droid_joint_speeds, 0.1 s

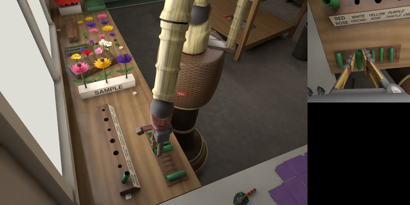R joints 2 28 37 94 -5 19 -122, 551 -24 950, 2 -3 -100, -83 -56 0, 23. Torso joints 420. Base. Camera 1019 100 1772, -65 -20 -73, -30 95 0

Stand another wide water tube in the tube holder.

[-0.08, -0.64, 0.71, -0.25, -2.04, 0.19, 2.23, 0.86, 0.000, 0.000, 0.000, 0.00]
